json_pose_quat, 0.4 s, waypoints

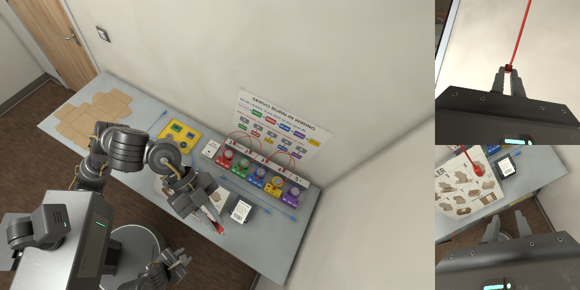R 475 -27 383, 41 40 -82, 71 -71 0, 34. L 568 22 806, 58 -58 -58, 71 70 0, 14. Base. Camera 538 -85 1404, 5 48 -88, 100 2 6
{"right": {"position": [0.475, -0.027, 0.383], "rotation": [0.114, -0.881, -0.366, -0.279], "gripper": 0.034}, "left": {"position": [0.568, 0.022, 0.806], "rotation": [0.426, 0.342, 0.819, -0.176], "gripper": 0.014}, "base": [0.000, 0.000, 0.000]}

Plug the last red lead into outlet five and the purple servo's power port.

{"right": {"rotation": [0.115, -0.880, -0.367, -0.279]}, "left": {"position": [0.569, -0.008, 0.805], "gripper": 0.000}}
